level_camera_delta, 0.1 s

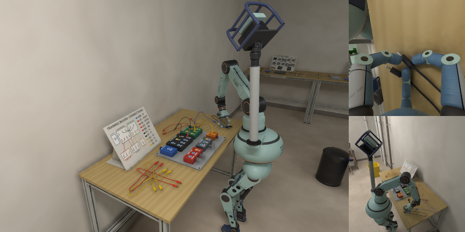R 452 833 1711, 20 83 -52, -29 56 78, 22, tips 0 -19 133, 16 9 132, -17 8 132. Base. Camera 1661, 0 39 92, 100 0 0

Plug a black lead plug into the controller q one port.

R501503498499500500501t500500500i500501500m500502501 B500500500
